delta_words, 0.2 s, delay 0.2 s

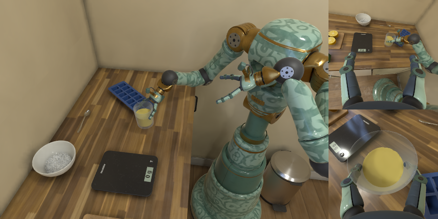R -80 644 682, -60 65 -47, -60 3 80, 69, tips 0 -41 98, 0 39 98. L 163 394 513, -80 53 29, 25 -14 96, 83, tips 0 50 96, 0 -49 97. Camera 757, 0 68 73, 100 0 0

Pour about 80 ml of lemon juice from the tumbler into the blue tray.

R left 25 up 20 away 76 tipnear 8 cw 8 tipright 10 close 15t500537496i500446479 L right 0 tipaway 0
